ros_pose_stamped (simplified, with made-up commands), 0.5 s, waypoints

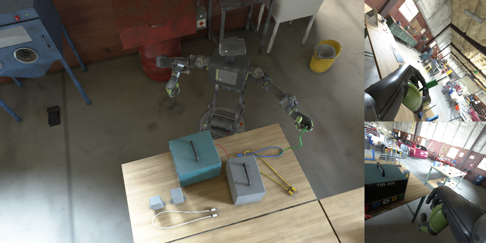R 403 -300 338, 34 24 -91, 91 -34 25, 16, tips 17 25 106, 17 68 107, 6 44 74, -10 40 66, -22 39 59. L 553 574 555, 99 16 -3, 16 -99 -1, 0, tips 18 -36 106, 19 -53 108, 7 -45 63, -10 -43 56, -21 -41 51. Base. Camera 1492 265 2040, -46 -22 -86, -35 94 -6
right_pose: {position: {x: 0.4028, y: -0.3003, z: 0.3378}, orientation: {x: 0.789, y: 0.576, z: 0.214, w: 0.005}}
right_gripper: {position: 0.0156}
right_thumb: {thumb_x: 0.0171, thumb_y: 0.0253, thumb_z: 0.1062}
right_index: {index_x: 0.0173, index_y: 0.0679, index_z: 0.1074}
right_middle: {middle_x: 0.0060, middle_y: 0.0440, middle_z: 0.0744}
right_ring: {ring_x: -0.0097, ring_y: 0.0400, ring_z: 0.0662}
right_little: {little_x: -0.0215, little_y: 0.0390, little_z: 0.0593}
left_pose: {position: {x: 0.5528, y: 0.5742, z: 0.5546}, orientation: {x: -0.716, y: -0.056, z: -0.693, w: 0.060}}
left_gripper: {position: 0.0000}
left_thumb: {thumb_x: 0.0175, thumb_y: -0.0358, thumb_z: 0.1057}
left_index: {index_x: 0.0190, index_y: -0.0533, index_z: 0.1075}
left_middle: {middle_x: 0.0065, middle_y: -0.0453, middle_z: 0.0630}
left_ring: {ring_x: -0.0098, ring_y: -0.0427, ring_z: 0.0562}
left_little: {little_x: -0.0215, little_y: -0.0415, little_z: 0.0508}
base: {forward: 0.0000, left: 0.0000, turn_left: 0.000}

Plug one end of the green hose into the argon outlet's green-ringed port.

right_pose: {position: {x: 0.4029, y: -0.3005, z: 0.3378}, orientation: {x: 0.789, y: 0.576, z: 0.214, w: 0.005}}
right_gripper: {position: 0.0158}
right_thumb: {thumb_x: 0.0174, thumb_y: 0.0251, thumb_z: 0.1070}
right_index: {index_x: 0.0175, index_y: 0.0686, index_z: 0.1075}
right_middle: {middle_x: 0.0060, middle_y: 0.0443, middle_z: 0.0750}
right_ring: {ring_x: -0.0097, ring_y: 0.0400, ring_z: 0.0660}
right_little: {little_x: -0.0214, little_y: 0.0389, little_z: 0.0592}
left_pose: {position: {x: 0.5528, y: 0.5742, z: 0.5547}, orientation: {x: -0.716, y: -0.056, z: -0.693, w: 0.060}}
left_thumb: {thumb_x: 0.0197, thumb_y: -0.0535, thumb_z: 0.0949}
left_index: {index_x: 0.0229, index_y: -0.0365, index_z: 0.0957}
left_middle: {middle_x: 0.0065, middle_y: -0.0445, middle_z: 0.0638}
left_ring: {ring_x: -0.0100, ring_y: -0.0425, ring_z: 0.0558}
left_little: {little_x: -0.0211, little_y: -0.0415, little_z: 0.0508}
base: {forward: 0.0002, left: 0.0000, turn_left: 0.000}
